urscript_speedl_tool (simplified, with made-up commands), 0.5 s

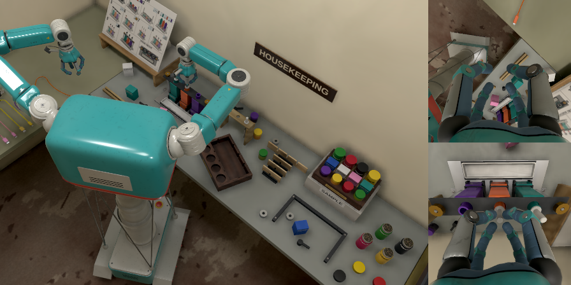R -71 1363 1260, -1 100 2, -6 -2 100, 18, tips 0 -15 123, 15 0 123, 0 16 123, -15 0 123. L -560 1275 1230, 1 100 -1, -67 1 75, 35, tips 0 24 123, 24 0 123, 0 -24 123, -24 0 123. Base. Camera 1545, 3 83 56, 100 -4 0

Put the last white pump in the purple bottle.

right: speedl(in_tool([-0.123, -0.096, -0.099, 0.01, -0.02, 0.24]), a=5)
right: rq_move(205)
right: set_thumb([0.000, -0.007, 0.000])
right: set_index([0.007, 0.000, 0.000])
right: set_middle([0.000, 0.006, 0.000])
right: set_ring([-0.007, 0.000, 0.002])
left: speedl(in_tool([0.000, 0.000, 0.000, 0.00, 0.00, 0.00]), a=5)
left: rq_move(185)
left: set_thumb([0.000, 0.000, 0.000])
left: set_index([0.000, 0.000, 0.000])
left: set_middle([0.000, 0.000, 0.000])
left: set_ring([0.000, 0.000, 0.000])
set_base([0.000, 0.000, 0.000])
